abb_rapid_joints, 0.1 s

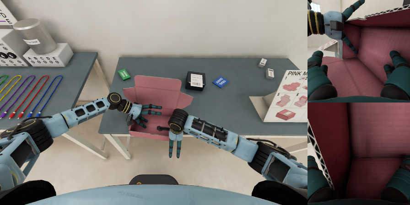R joints 27 32 -65 108 36 -94 70, 346 -114 805, 0 -7 -100, 99 -12 1, 112, tips 19 -95 112, 19 97 110, -19 93 114, -19 -92 115. L joints 45 36 -76 79 123 -52 -83, 429 7 874, -16 -85 -50, -5 51 -86, 112, tips 19 75 124, 19 -83 120, -19 -82 121, -19 70 124. Torso joints 773. Base. Head 0 55. Camera 124 0 1462, 57 0 -82, 0 -100 0
T_ROB_R: MoveAbsJ [26.9,32.3,-65.0,107.8,35.7,-93.8,70.3], vmax, fine, tool0;
T_ROB_R: g_MoveTo 111.7;
T_ROB_R: Set_thumb [18.6,-95.1,112.1];
T_ROB_R: Set_index [18.6,97.2,110.0];
T_ROB_R: Set_middle [-18.6,93.4,113.6];
T_ROB_R: Set_ring [-18.6,-92.0,114.7];
T_ROB_L: MoveAbsJ [45.3,35.9,-75.6,79.2,122.9,-51.8,-83.1], vmax, fine, tool0;
T_ROB_L: g_MoveTo 111.7;
T_ROB_L: Set_thumb [18.6,75.4,124.4];
T_ROB_L: Set_index [18.6,-83.0,120.3];
T_ROB_L: Set_middle [-18.6,-82.4,120.6];
T_ROB_L: Set_ring [-18.6,70.0,124.3];
Set_torso [772.8];
Set_base [0.0,0.0,0.0];
Set_head [0.1,55.0];

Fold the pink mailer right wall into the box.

T_ROB_R: MoveAbsJ [30.4,26.8,-67.8,103.7,33.8,-103.7,72.6], vmax, fine, tool0;
T_ROB_R: Set_thumb [18.6,-97.9,108.8];
T_ROB_R: Set_index [18.6,95.2,111.1];
T_ROB_R: Set_middle [-18.6,94.5,112.4];
T_ROB_R: Set_ring [-18.6,-94.3,112.2];
T_ROB_L: MoveAbsJ [43.6,34.7,-74.4,76.7,124.9,-52.8,-86.7], vmax, fine, tool0;
T_ROB_L: Set_thumb [18.6,85.4,118.4];
T_ROB_L: Set_index [18.6,-83.4,120.1];
T_ROB_L: Set_middle [-18.6,-83.3,120.8];
T_ROB_L: Set_ring [-18.6,99.0,102.3];
Set_head [0.2,54.9];
